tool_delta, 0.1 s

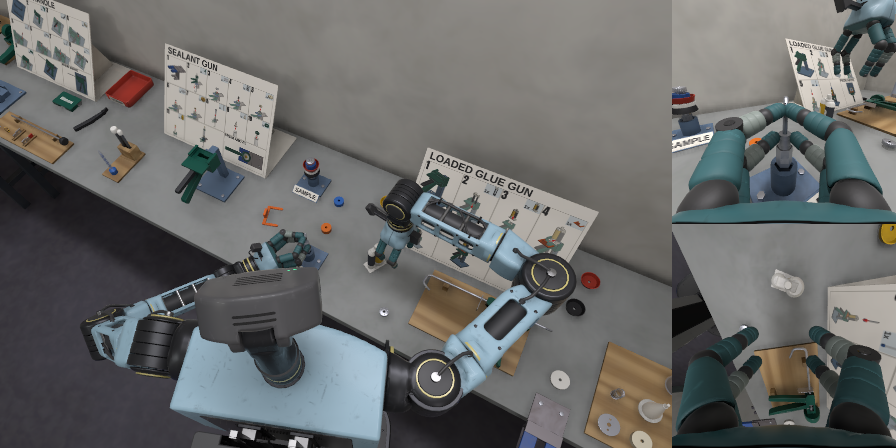R 102 1015 529, 0 100 0, 62 0 79, 52, tips 19 -34 131, 19 34 131, -19 34 131, -19 -34 131. L -140 1076 594, 88 -9 46, 46 -2 -89, 0, tips 19 7 129, 19 -6 129, -19 -12 131, -19 14 131. Base. Camera 1180, -4 86 51, 100 5 0

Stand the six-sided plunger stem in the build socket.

R500500500500500500501t500500500i500500500m500500500r500500500 L493500499t500497499i500504498m500510496r500490496 B500500500
